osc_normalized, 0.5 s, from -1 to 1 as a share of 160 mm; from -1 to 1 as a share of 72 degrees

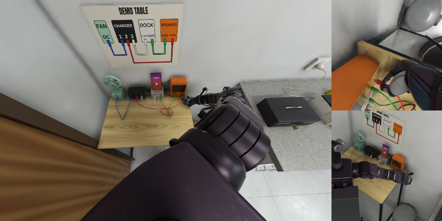R 378 -469 886, 90 44 0, -1 2 -100, 0, tips 13 31 104, 14 46 105, 6 38 54, -9 36 47, -19 35 43. Base. Head -42 60. Camera 99 -49 1560, 37 -33 -87, -67 -74 0

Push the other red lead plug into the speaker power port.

[-0.009, 0.004, 0.007, 0.005, -0.001, 0.002, 1.00, 0.000, 0.000, 0.000, 0.000, 0.000, 0.000, 0.000, 0.000, 0.000, 0.000, 0.000, 0.000, 0.000, 0.000, 0.000, 0.000, 0.000, 0.000, 0.000, 0.000]
